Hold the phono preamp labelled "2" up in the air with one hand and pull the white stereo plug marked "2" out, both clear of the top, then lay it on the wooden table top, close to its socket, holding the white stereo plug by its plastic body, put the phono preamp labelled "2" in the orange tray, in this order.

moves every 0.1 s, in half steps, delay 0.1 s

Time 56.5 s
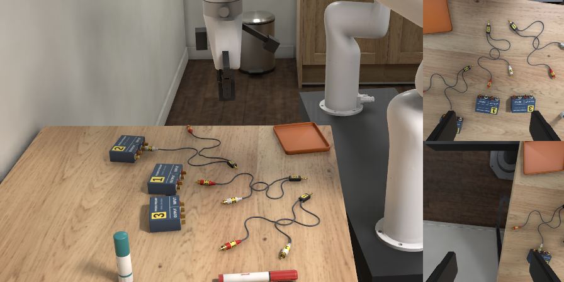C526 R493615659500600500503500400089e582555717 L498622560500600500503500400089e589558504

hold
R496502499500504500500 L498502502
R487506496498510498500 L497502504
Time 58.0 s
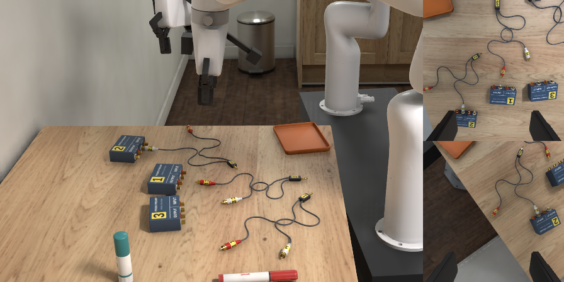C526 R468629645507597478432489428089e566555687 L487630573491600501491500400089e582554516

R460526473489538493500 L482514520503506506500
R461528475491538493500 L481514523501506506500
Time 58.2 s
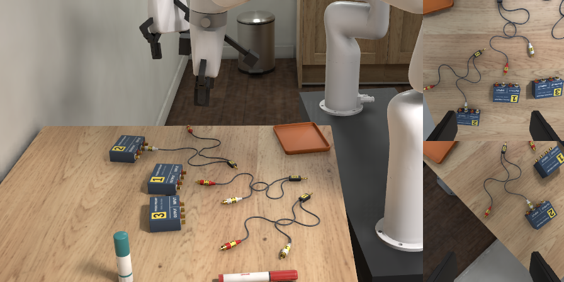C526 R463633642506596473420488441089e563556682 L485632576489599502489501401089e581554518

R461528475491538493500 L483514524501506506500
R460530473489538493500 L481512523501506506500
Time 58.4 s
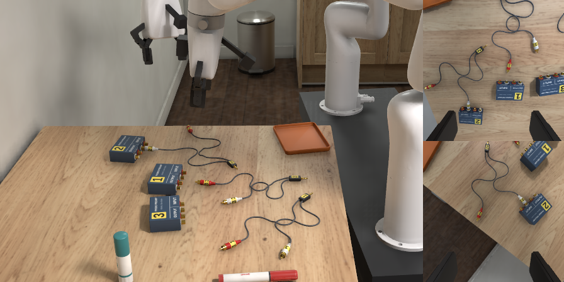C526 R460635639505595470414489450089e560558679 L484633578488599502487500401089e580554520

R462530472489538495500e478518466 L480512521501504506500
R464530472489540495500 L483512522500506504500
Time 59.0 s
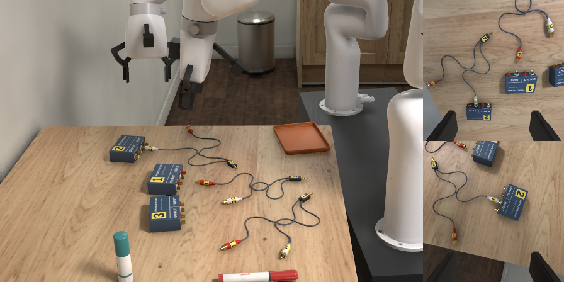C526 R448645630498591459401494491089e553564669 L478637585483598503481500402089e578553530

R474536469489538495500 L482512520502504504500
R476536471489538495500 L484510518500504504500
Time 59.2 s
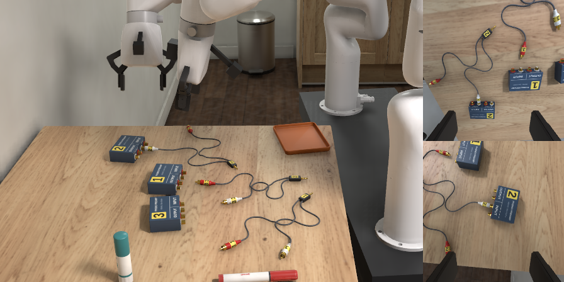C526 R445649627494590457400496506089e551566667 L476638587482598504479500402089e577553533

R485534474491532495500 L490508515500504504500
R492524481496522497500 L491506509500504504500
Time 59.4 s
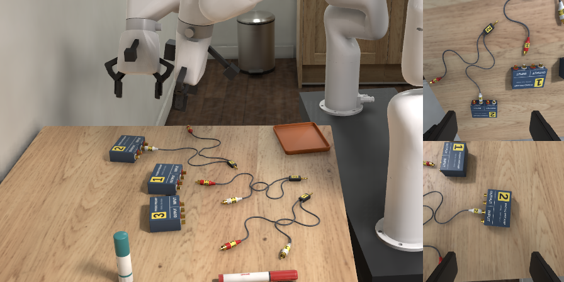C526 R443652624491589455402499518089e550568665 L474639589480598504478500403089e577553535

R497512490498512498500
R501504494498504500500
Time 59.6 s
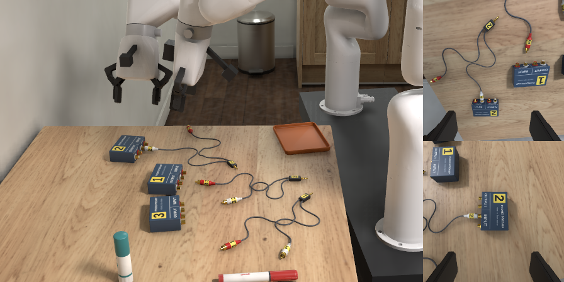C526 R443654623490589455403500523089e550568664 L474639589480598505477500403089e576553536

L500500500
R500498500
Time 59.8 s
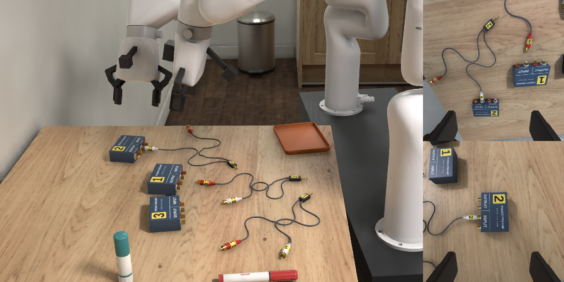C526 R443654623489588454403500523089e550568665 L474639589479598505477500403089e576553536

hold
R500504498
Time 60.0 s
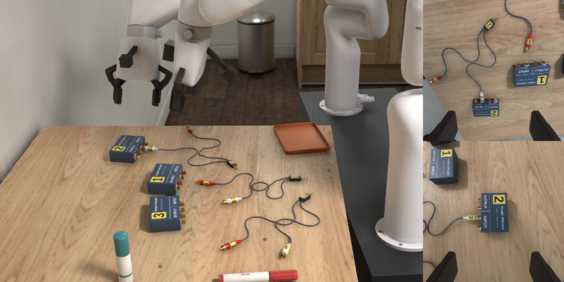C526 R443654623489588454403500523089e550568665 L474639589479598505477500403089e576553536

R497516488
R493534479e487520477
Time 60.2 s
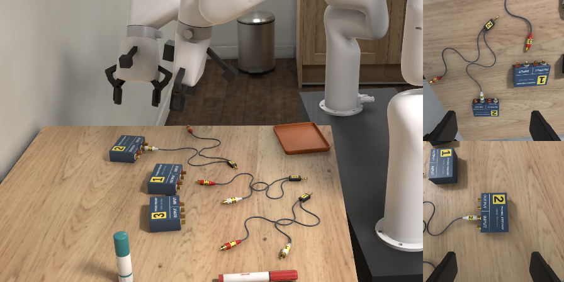C526 R443655622489588454403500523089e549569664 L474639589479598505477500403089e576553536

R492552471500498500500e482530470
R492558469500498500500
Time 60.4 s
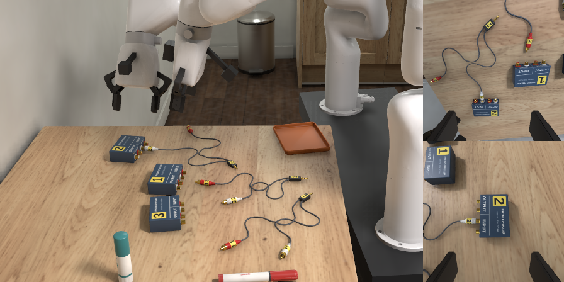C526 R442660619490588454403500522089e548572661 L474639589479598505477500403089e576553536

R492552471
R493542477
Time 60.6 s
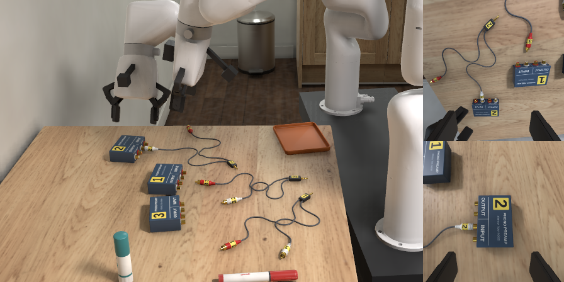C526 R441666616490588454402500522089e545575658 L474639589479598505477500403089e576553536

R494528487
R499518492
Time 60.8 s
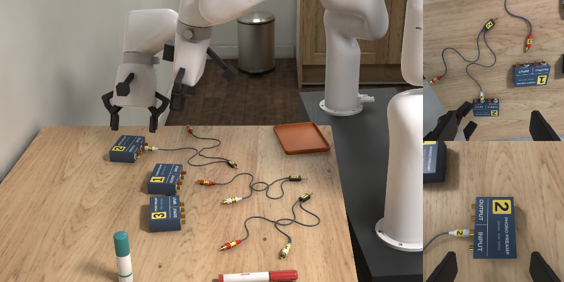C526 R441669614490588454402500522089e544577657 L474639589479598505477500403089e576553536

hold
R500502498
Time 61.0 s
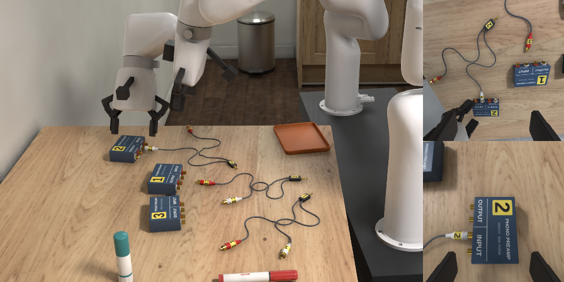C526 R441670614490588454402500522089e544577657 L474639589479598505477500403089e576553536

hold
R500500500500498500460
R500498500500498500460
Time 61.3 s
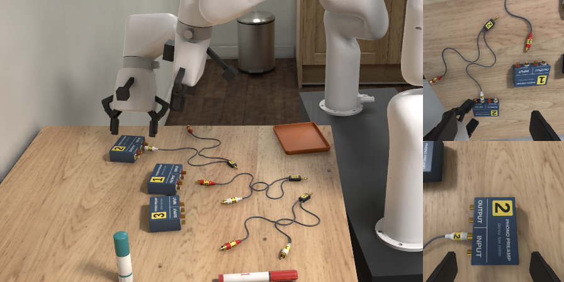C526 R441670614490588454402500522089e544577657 L474639589479598505477500403089e576553536

R500500500500500500460
hold
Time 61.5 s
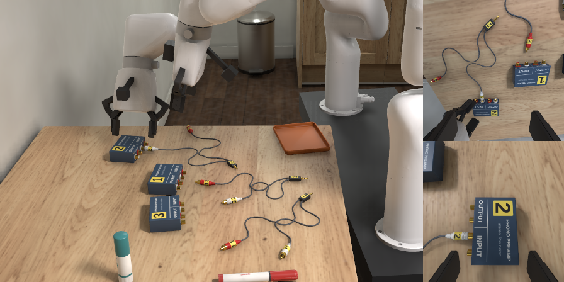C526 R441670614490588454402500521069e544577657 L474639589479598505477500403089e576553536

hold
hold
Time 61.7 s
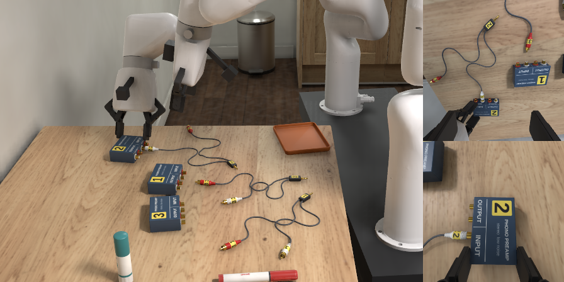C526 R441670614490588454402500522060e544577657 L474639589479598505477500403089e576553536

hold
hold
R500496500 L495502505500500500460
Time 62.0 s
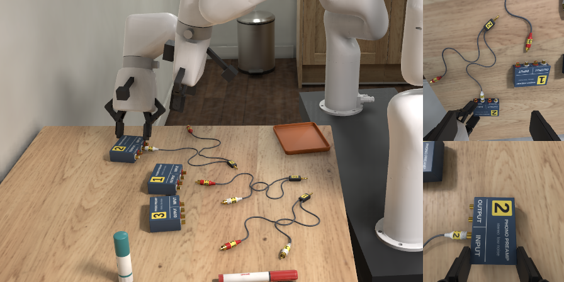C526 R441670614490588454402500522060e544577657 L474639589479598505477500403089e576553536

R500488500498500500500 L489504509500500500460
R500474500490500503500 L480506519500498500460
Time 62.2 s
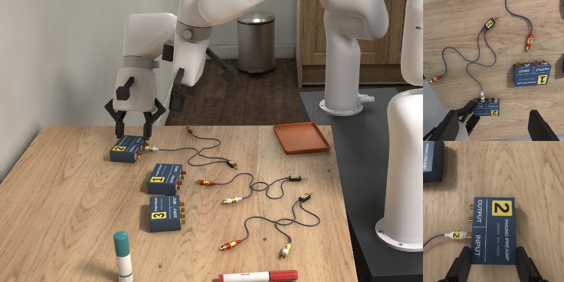C526 R441670614490588454402500521060e544577657 L473640590479598505477500403072e576553538

R498462498482500504500 L473510524500498500460
R498458500476500505500 L467510530500500500477
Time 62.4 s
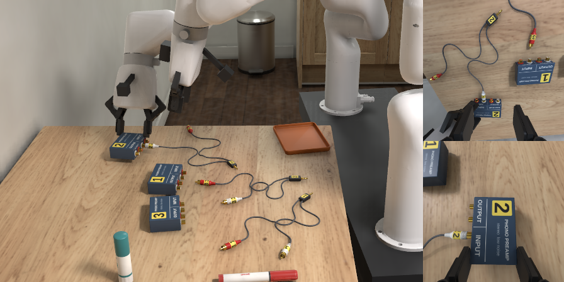C526 R441666613488585449402500522060e545575659 L470641592479598505478500403033e575554544

R500460500474500505500 L468512532500500500500
R502458500473500507500 L467510530
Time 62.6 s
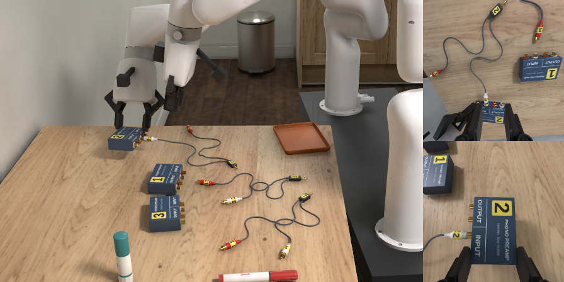C526 R441662613487580442402500522060e545572663 L466642596480598504478500403030e573556551

R500460500473500507500 L469512530500498500500e483522557
R502466504474500505500 L471510526
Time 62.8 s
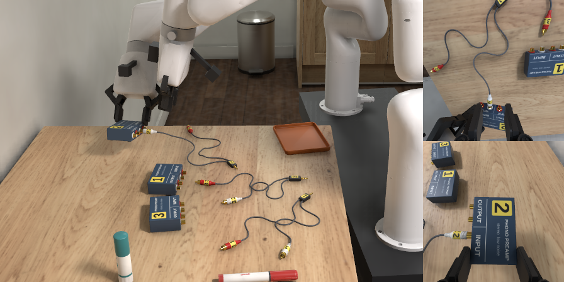C526 R441657613485572432402499522060e546570666 L462643599480598504478500402030e571558557

R506470503478500505500 L475508525
R507480505484500502500 L480506517
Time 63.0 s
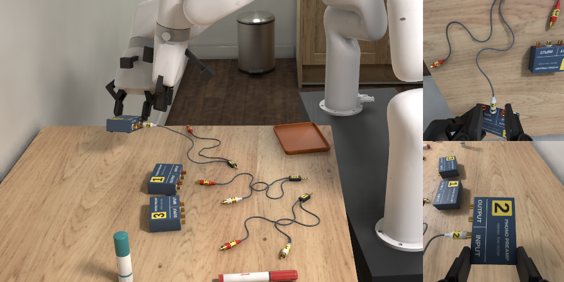C526 R441655614484568429402499522060e546569668 L460644601480598504478500402030e569560561

R506490503488498501500 L487504512
hold
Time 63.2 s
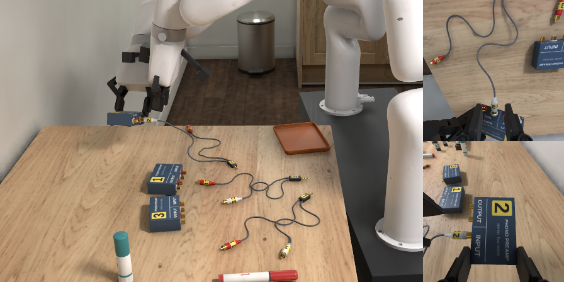C526 R442654614484565426402500521060e546568669 L459644603480598504478500402030e568561562

hold
hold
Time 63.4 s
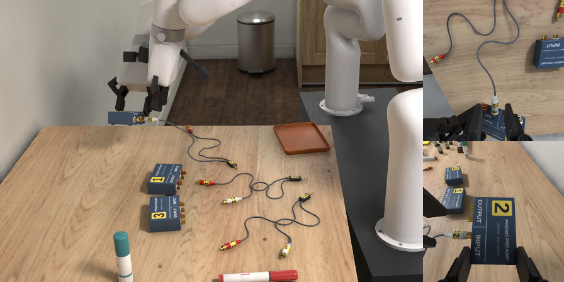C526 R442653614484564425402500521060e546568670 L459644603480598504478500402030e568561562

R500500500
hold
L496510500
L488528501502500500500
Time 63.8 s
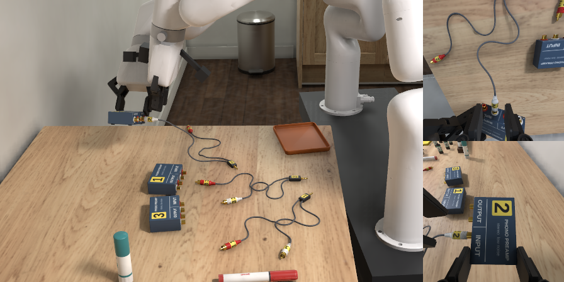C526 R442654614484564425402500521060e546568670 L459644603480598504478500402030e568561563

L484538500
L484534500e481510508
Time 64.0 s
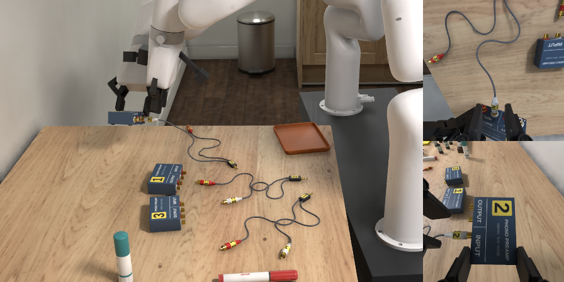C526 R442654614484564425402500521060e546568670 L457648603480598505478500402030e566563565

L486522502e482506500
L492516501
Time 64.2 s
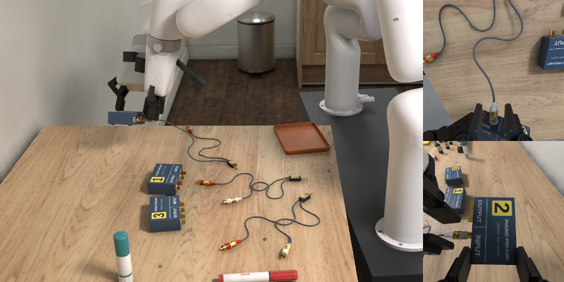C526 R442654614484564425402500521060e546568670 L456651603480598505478501402030e564564565

L496506500
L498504500502498500500
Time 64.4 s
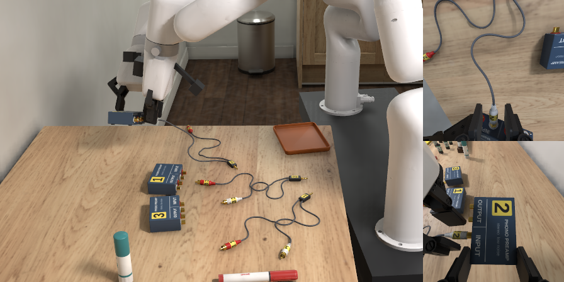C526 R442654614484564425402500521060e546568670 L455653603480598505478501402030e563564565

hold
L500500500500500500500
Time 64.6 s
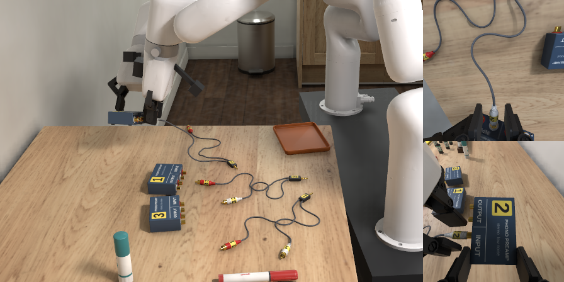C526 R442654614484564425402500521060e546568670 L455653603480598505479501402030e563564565

L502498500500500500470
hold
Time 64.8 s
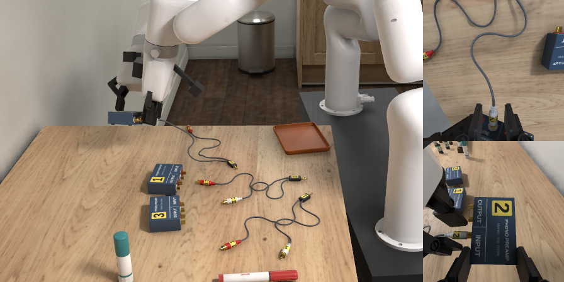C526 R442654614484564425402500521060e546568670 L455653603480598505479501402030e563564565

L500500500500500500500
hold
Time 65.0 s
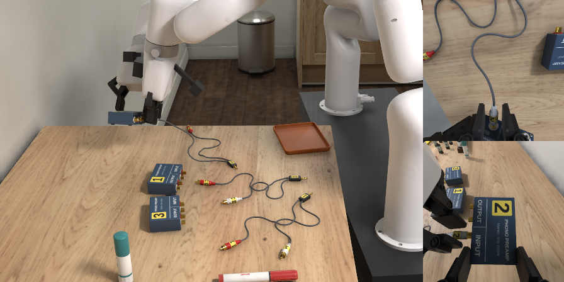C526 R442654614484564425402500521060e546568670 L455653603480598506479501402011e563564565

L500500500
hold
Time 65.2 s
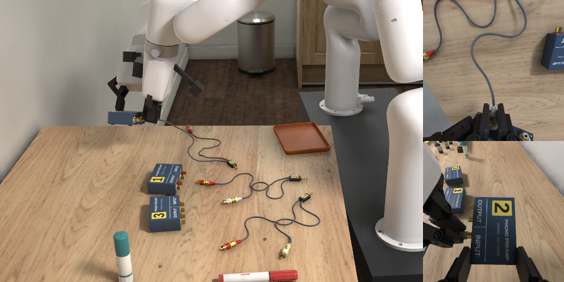C526 R442654614484564425402500521060e546568670 L455653603480598505479501402010e563564565

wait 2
R498498502498502500500 L502502500
R495496505
R493496505500504502500 L504504501500500498500e495498491
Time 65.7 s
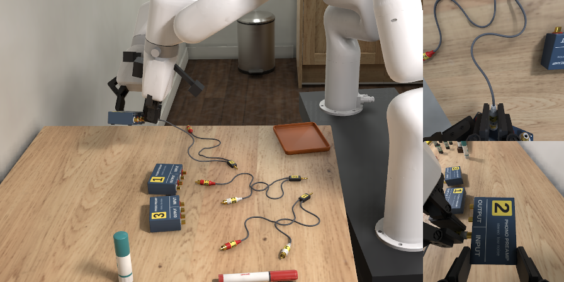C526 R442654614484564425402500521060e546568670 L455653603480598506479501402010e563564565

R491496507 L506504501e495496489
R489494509
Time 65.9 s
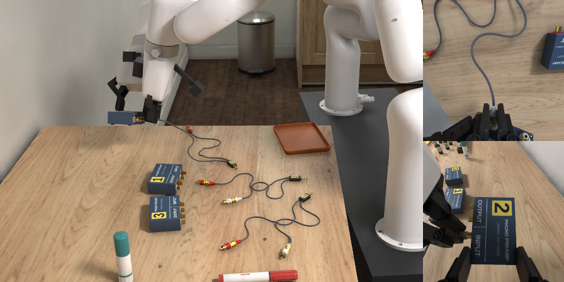C526 R442654614483564425402500522060e546568670 L455653603480598505480501402010e562564563

R487494512498504502500 L510504501500502496500
R485494512498506502500 L510506501
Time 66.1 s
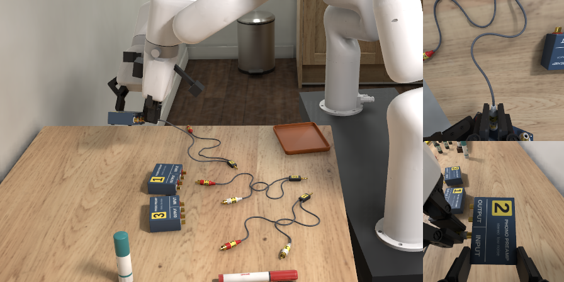C526 R442654614484564425402500521060e546568670 L455653603480598506479501402010e562564563

R483494512500508504500 L512508501
R482492516
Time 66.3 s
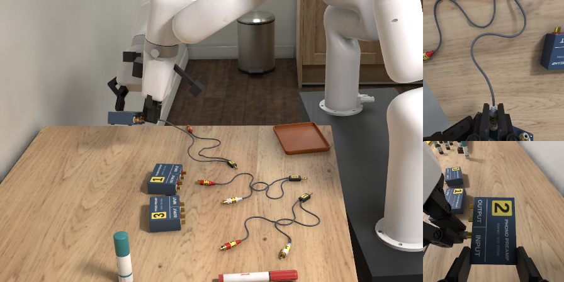C526 R442654614484564425402500521060e546568670 L455653603480598506479501402010e562564563

R482492516 L514508502
R478492519 L514508502497502494500
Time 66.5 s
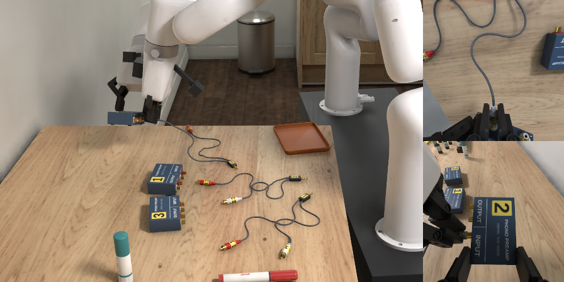C526 R442654614483564425402500521060e546568670 L455653603480598506479501402010e562564563

R476492519500510504500 L518510500
R470490520e497504494 L520510500
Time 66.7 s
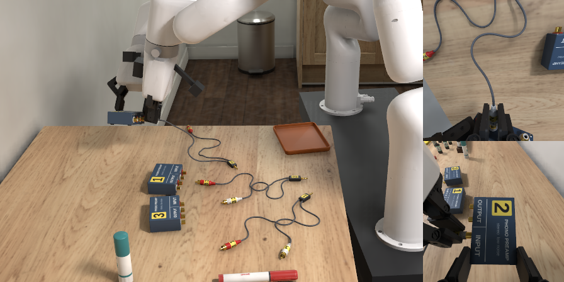C526 R441654615483565426402499522060e546568670 L455653603481598505479501402010e563564563

R479492509 L514504496
R480504498 L510496497
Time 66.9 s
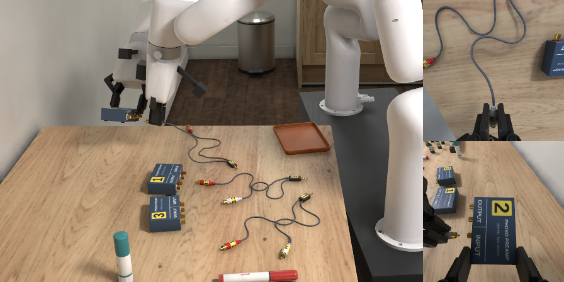C526 R437652618479564426403498526060e545569669 L458654603482598505478501402010e563563563

R472502505 L515502494
R467498512 L518500498
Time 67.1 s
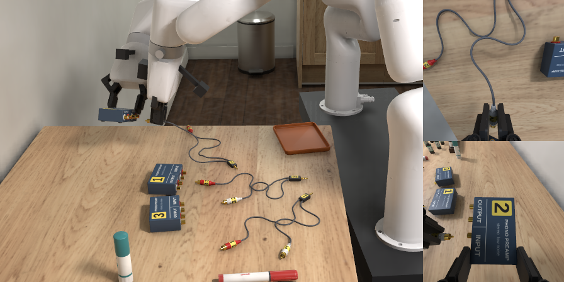C526 R435653617479564426403498525060e543570668 L459654602482598505478501402010e564562562

R473500507 L516498496
R478500503 L512500497
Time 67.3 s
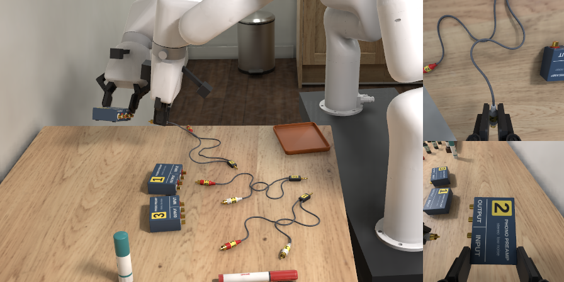C526 R432653618479564426403498526060e541572668 L461654602482598505478501402010e565561560

R482498504 L512502499
hold
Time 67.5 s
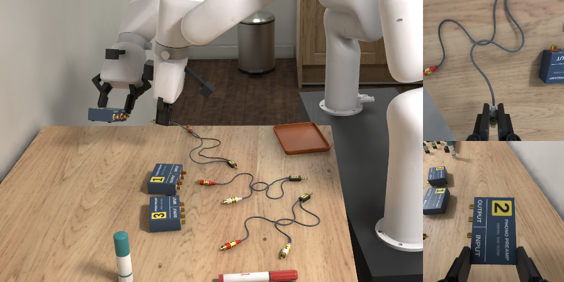C526 R430653618479564426403498525060e540573668 L462654602482598505478501402010e566561560

R496500502
hold
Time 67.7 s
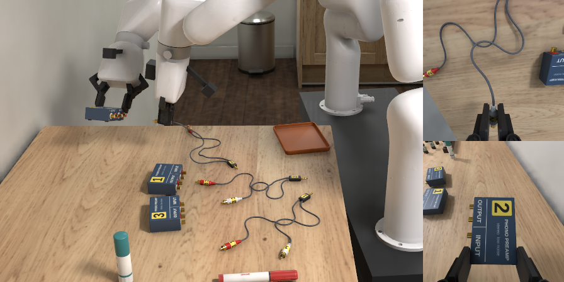C526 R429653619479564426403498526060e539573668 L463654602482598505478501402010e566561560

hold
hold
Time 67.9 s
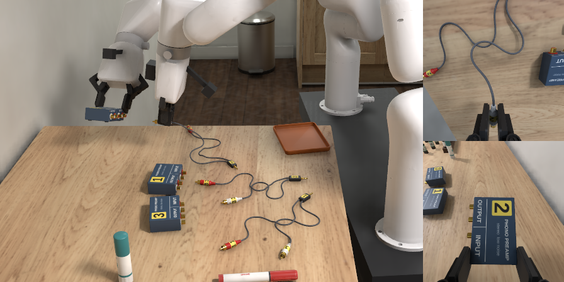C526 R429653619479564426403498526060e539573668 L463654602482598505478501402010e566561560

L500516500
L498532500500500498500
L498554500
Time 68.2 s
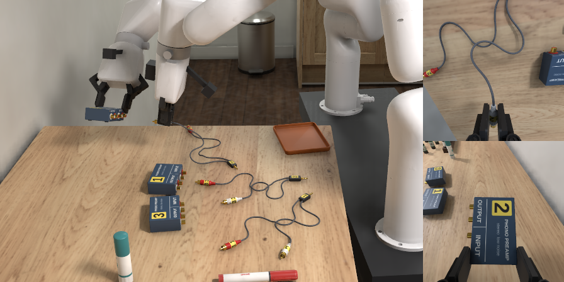C526 R429653619479564426403498526060e539573668 L463656602483598505478501402010e565562561

L494558501500500500500
L496560500498500498500e476516515
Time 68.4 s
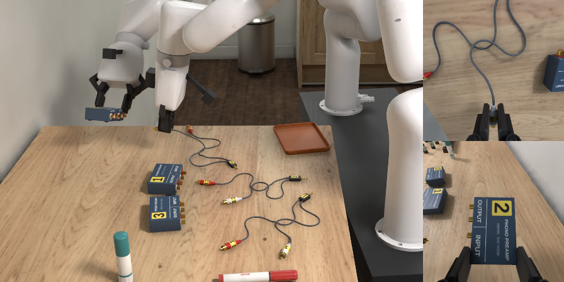C526 R429653619479564426403498526060e539573668 L462662602483599504478501402010e563564563

L496550500e474514505
L494536501e478510501
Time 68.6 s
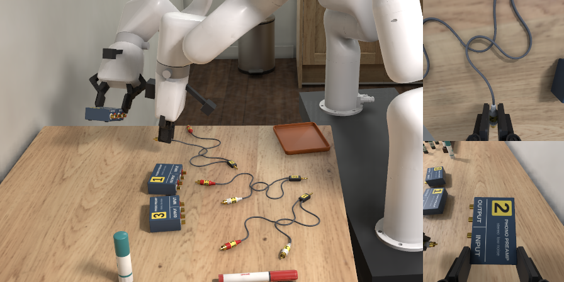C526 R429653619479564426403498526060e540573668 L462668602484599503479500402010e560565564

L500530500e484508502
L498520500e488506499
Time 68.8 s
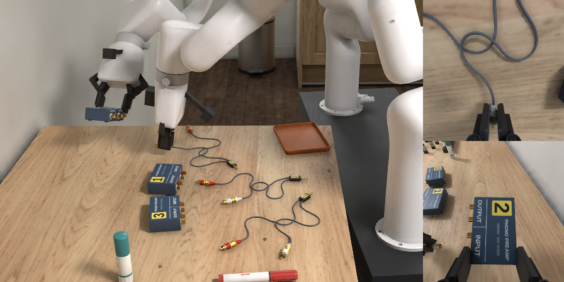C526 R429653619479564426403498526060e540573668 L461672602484599503478500402010e558566564

L500514500e490504497
hold
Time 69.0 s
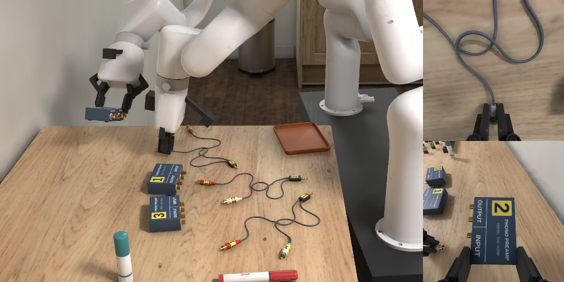C526 R429653619479564426403498526060e539573668 L461674602484599503478500402010e557566564

L500502500500500498500
hold
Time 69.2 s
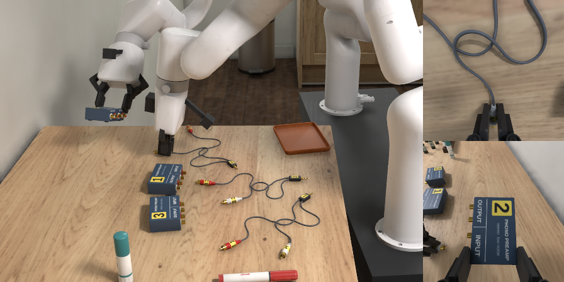C526 R429653619479564426403498526060e539573668 L461674602484599503478500402010e557566564

hold
hold
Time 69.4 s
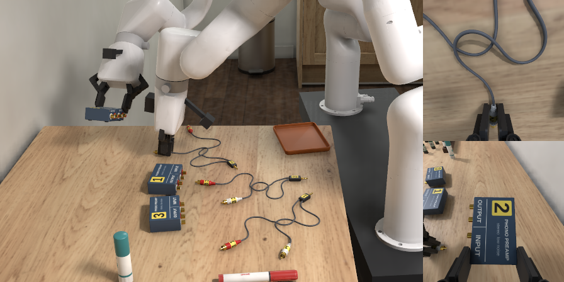C526 R429653619479564426403498526060e539573668 L461674602485599503478500402010e557567564

L500500500500500500515
hold
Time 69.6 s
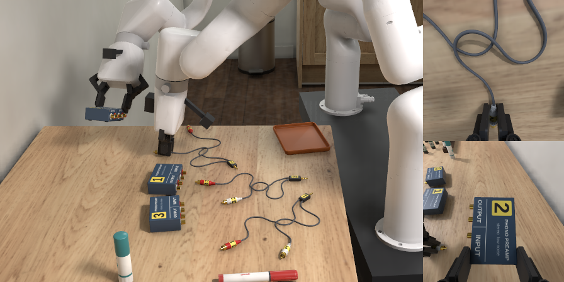C526 R429653619479564426403498526060e539573668 L461674602485599503478500402011e557567564

hold
hold
